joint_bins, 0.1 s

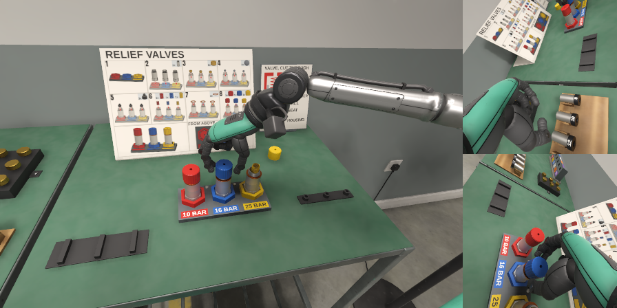R joints 109 67 -100 113 102 -52 -14, 486 -170 104, 0 -1 -100, 55 84 -1, 41, tips 15 19 124, 24 75 126, 7 75 125, -10 40 64, -21 39 59. L joints 116 75 -101 86 123 -71 -51, 521 361 152, 0 0 -100, -51 86 0, 13, tips 17 -27 107, 17 -67 108, 6 -43 74, -10 -41 66, -22 -40 59. Torso joints 222. Base. Head -22 31. Camera 150 -33 434, 71 -32 -63, -37 -93 6

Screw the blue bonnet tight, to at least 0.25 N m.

124 118 132 110 152 109 80 109 128 128 128 128 128 128 128 128 128 128 128 129 128 128 128 128 128 128 128 128 128 128 35 128 128 128 128 128 128 128 128 128 128 128 128 128 128 128 128 128 128 128 128 128
